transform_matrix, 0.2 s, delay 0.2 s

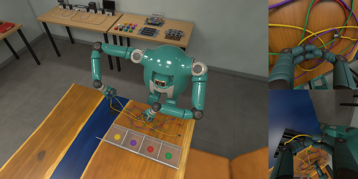R 239 -397 835, -34 34 -88, -85 28 44, 0, tips 0 -7 129, 12 3 130, -12 3 130. L 319 -60 766, -5 -34 -94, -16 -93 34, 0, tips 0 6 128, 12 -2 129, -12 -2 129. Base. Camera 1056 182 2017, -60 -28 -75, -37 93 -4
right matrix: -0.399 -0.852 -0.340 0.239 -0.897 0.285 0.339 -0.397 -0.192 0.440 -0.877 0.835; gripper: 0.000; thumb: 0.000 -0.007 0.129; index: 0.012 0.003 0.130; middle: -0.012 0.003 0.130
left matrix: 0.985 -0.164 -0.049 0.319 -0.171 -0.926 -0.336 -0.060 0.010 0.339 -0.941 0.766; gripper: 0.000; thumb: 0.000 0.006 0.128; index: 0.012 -0.002 0.129; middle: -0.012 -0.002 0.129
base: 0.000 0.000 0.000

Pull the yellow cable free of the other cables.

right matrix: -0.399 -0.852 -0.340 0.240 -0.897 0.284 0.339 -0.397 -0.192 0.440 -0.877 0.835; thumb: 0.000 -0.002 0.126; index: 0.012 0.000 0.128; middle: -0.012 -0.001 0.128
left matrix: 0.985 -0.164 -0.052 0.319 -0.172 -0.925 -0.339 -0.061 0.008 0.343 -0.939 0.763; thumb: 0.000 0.004 0.127; index: 0.012 -0.001 0.129; middle: -0.012 0.000 0.128
